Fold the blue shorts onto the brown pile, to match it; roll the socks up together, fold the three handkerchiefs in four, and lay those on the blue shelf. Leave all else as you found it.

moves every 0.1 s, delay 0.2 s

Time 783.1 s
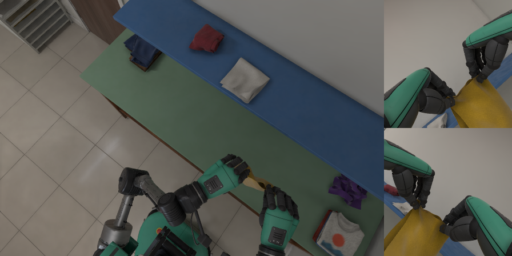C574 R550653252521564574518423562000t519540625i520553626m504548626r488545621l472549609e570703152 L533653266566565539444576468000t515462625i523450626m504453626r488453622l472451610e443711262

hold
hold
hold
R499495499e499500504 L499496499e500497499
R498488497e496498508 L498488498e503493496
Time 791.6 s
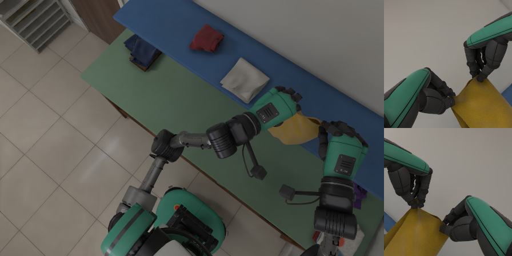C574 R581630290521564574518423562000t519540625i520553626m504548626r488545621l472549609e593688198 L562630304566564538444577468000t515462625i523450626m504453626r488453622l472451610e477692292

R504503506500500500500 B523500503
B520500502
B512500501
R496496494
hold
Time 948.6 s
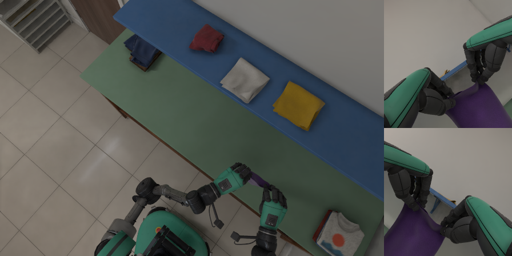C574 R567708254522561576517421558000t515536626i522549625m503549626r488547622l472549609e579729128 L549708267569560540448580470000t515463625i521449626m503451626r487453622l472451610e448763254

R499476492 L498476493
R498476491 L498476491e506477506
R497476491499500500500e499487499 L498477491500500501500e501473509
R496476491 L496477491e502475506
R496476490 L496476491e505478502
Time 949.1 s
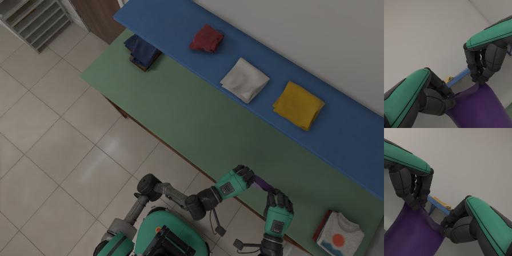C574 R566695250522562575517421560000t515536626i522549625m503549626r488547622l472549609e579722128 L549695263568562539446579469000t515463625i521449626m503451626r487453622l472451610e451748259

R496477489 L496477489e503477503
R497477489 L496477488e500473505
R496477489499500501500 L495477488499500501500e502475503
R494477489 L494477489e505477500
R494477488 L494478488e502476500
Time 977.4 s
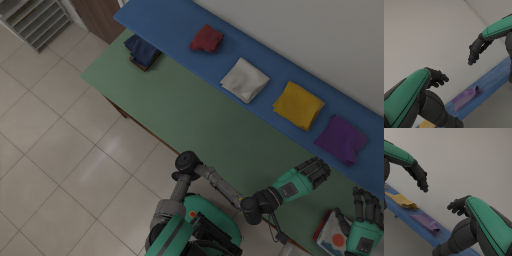C574 R613673243522560577516420557089t515495625i521599626m504599626r488599621l472599605e626717130 L588673263569560540448580470089t515506624i521401626m504402626r488400622l472400605e494723275

B446500502
B444500501
B448500501
B458500501
B473500501
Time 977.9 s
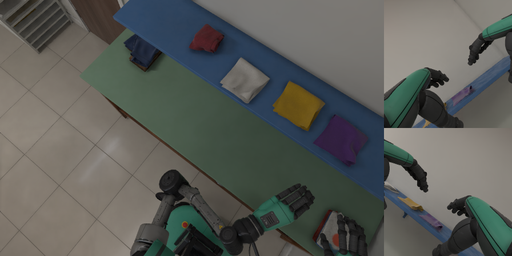C574 R597672222522559578516419557089t515495625i521599626m504599626r488599621l472599605e614717114 L571671242570559541449581470089t515506624i521401626m504402626r488400622l472400605e480723259

B488500500
hold
hold
hold
hold
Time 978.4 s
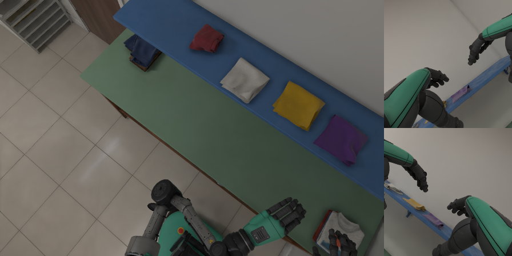C574 R592673217522559578516419557089t515495625i521599626m504599626r488599621l472599605e606717105 L566672236569559541449580470089t515506624i521401626m504402626r488400622l472400605e473723249

hold
hold
hold
hold
hold
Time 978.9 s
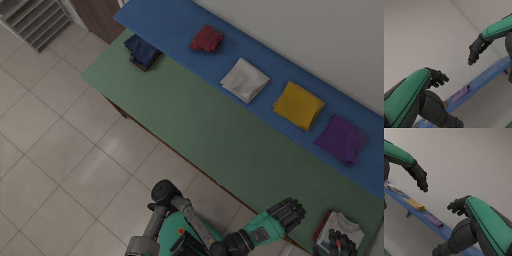C574 R591672216522559578516419557089t515495625i521599626m504599626r488599621l472599605e606717105 L566672236569559541449581470089t515506624i521401626m504402626r488400622l472400605e473723249

hold
hold
hold
hold
hold
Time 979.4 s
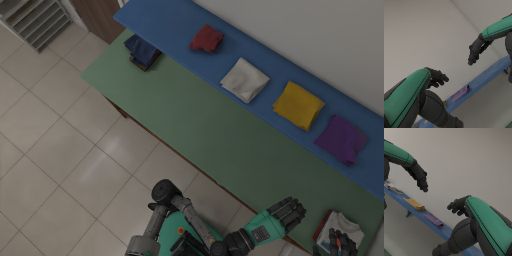C574 R592672216522559578516419557089t515495625i521599626m504599626r488599621l472599605e606717105 L566672236569559541449581470089t515506624i521401626m504402626r488400622l472400605e473723249

R500500500 L500500500
hold
hold
hold
hold
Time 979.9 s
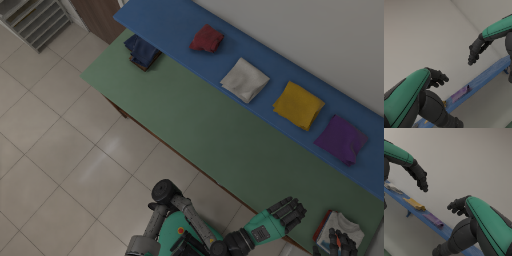C574 R592672216522559578516419557089t515495625i521599626m504599626r488599621l472599605e606717105 L566672236569559541449581470089t515506624i521401626m504402626r488400622l472400605e473723249

done
